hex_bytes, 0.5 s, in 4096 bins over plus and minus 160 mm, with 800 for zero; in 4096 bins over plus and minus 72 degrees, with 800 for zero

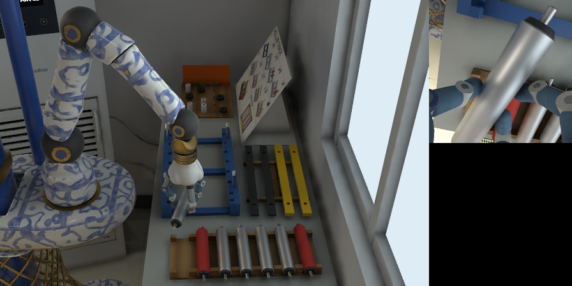R -69 954 1094, 0 100 0, 98 0 -22, 33, tips 0 -29 147, 18 14 144, -17 14 144. Base. Camera 1071, 0 57 82, 100 0 0

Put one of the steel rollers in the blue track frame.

DA06CE5FA7FD7F7A13DEF800800800800800800800800800800800800
